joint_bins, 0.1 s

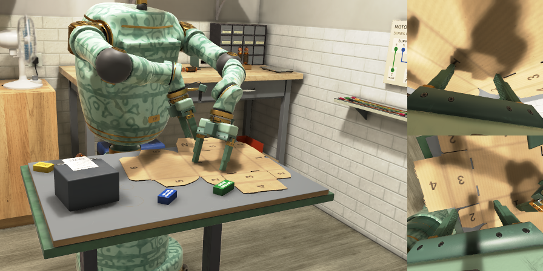R joints 93 30 -105 134 79 -94 80, 380 -62 66, 33 15 -93, 82 -54 20, 82. L joints 85 -12 -92 50 109 -75 -11, 525 -162 32, 0 -35 -94, 100 -2 0, 90. Torso joints 276. Base. Camera 1217 -1135 453, -57 78 -27, 80 60 4

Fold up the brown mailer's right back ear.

134 126 126 130 133 119 135 167 128 128 128 128 128 128 128 209 128 128 128 128
